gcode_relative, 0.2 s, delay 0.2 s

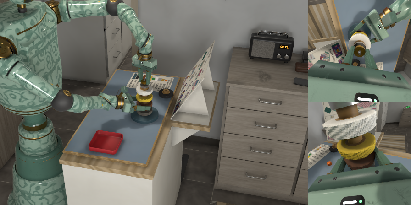R 549 138 83, 80 54 -24, 57 -82 3, 77. L 546 135 216, -1 -1 -100, -95 31 1, 31. Base. Camera 1062 -1537 1245, -22 80 -55, 96 28 1

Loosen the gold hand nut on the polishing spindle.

T1 G91 G1 X0.0 Y0.0 Z0.0 A0.0 B0.0 C0.0 S67.4
T2 G91 G1 X0.4 Y0.1 Z-0.7 A0.1 B0.0 C-12.7 S45.8
